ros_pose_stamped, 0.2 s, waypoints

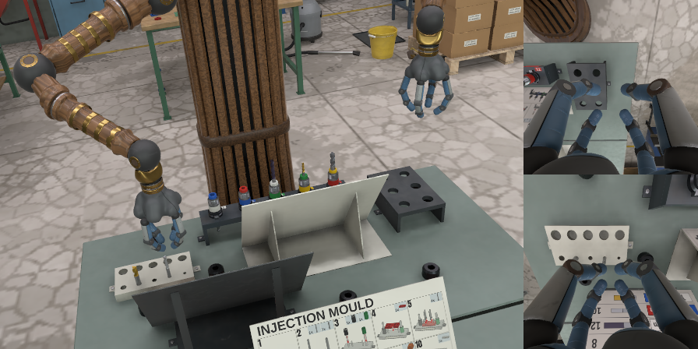R 585 -358 972, 0 1 -100, 70 71 1, 28, tips 0 -24 179, 23 0 179, 0 24 179, -24 0 179. L 397 519 1128, 1 0 -100, -71 71 0, 58, tips 0 39 179, 39 0 179, 0 -38 179, -39 0 178. Base. Camera 1788 -273 1884, -84 14 -53, 23 97 -10
right_pose: {position: {x: 0.5848, y: -0.3580, z: 0.9723}, orientation: {x: -0.380, y: -0.925, z: -0.005, w: 0.004}}
right_gripper: {position: 0.0282}
right_thumb: {thumb_x: 0.0000, thumb_y: -0.0238, thumb_z: 0.1790}
right_index: {index_x: 0.0235, index_y: -0.0004, index_z: 0.1792}
right_middle: {middle_x: 0.0000, middle_y: 0.0240, middle_z: 0.1789}
right_ring: {ring_x: -0.0235, ring_y: -0.0002, ring_z: 0.1789}
left_pose: {position: {x: 0.3971, y: 0.5193, z: 1.1285}, orientation: {x: -0.383, y: 0.924, z: 0.000, w: 0.003}}
left_gripper: {position: 0.0576}
left_thumb: {thumb_x: 0.0000, thumb_y: 0.0388, thumb_z: 0.1789}
left_index: {index_x: 0.0385, index_y: 0.0000, index_z: 0.1785}
left_middle: {middle_x: -0.0001, middle_y: -0.0385, middle_z: 0.1786}
left_ring: {ring_x: -0.0385, ring_y: 0.0003, ring_z: 0.1784}
base: {forward: 0.0000, left: 0.0000, turn_left: 0.000}

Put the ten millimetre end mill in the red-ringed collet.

right_pose: {position: {x: 0.5918, y: -0.3731, z: 0.9615}, orientation: {x: -0.381, y: -0.924, z: -0.003, w: 0.001}}
right_gripper: {position: 0.0281}
right_thumb: {thumb_x: 0.0000, thumb_y: -0.0244, thumb_z: 0.1790}
right_index: {index_x: 0.0234, index_y: -0.0004, index_z: 0.1792}
right_middle: {middle_x: 0.0000, middle_y: 0.0237, middle_z: 0.1788}
right_ring: {ring_x: -0.0234, ring_y: -0.0002, ring_z: 0.1789}
left_pose: {position: {x: 0.3971, y: 0.5195, z: 1.1286}, orientation: {x: -0.383, y: 0.924, z: 0.001, w: 0.003}}
left_gripper: {position: 0.0573}
left_thumb: {thumb_x: 0.0000, thumb_y: 0.0386, thumb_z: 0.1783}
left_index: {index_x: 0.0384, index_y: 0.0000, index_z: 0.1783}
left_middle: {middle_x: -0.0001, middle_y: -0.0383, middle_z: 0.1783}
left_ring: {ring_x: -0.0379, ring_y: 0.0003, ring_z: 0.1780}
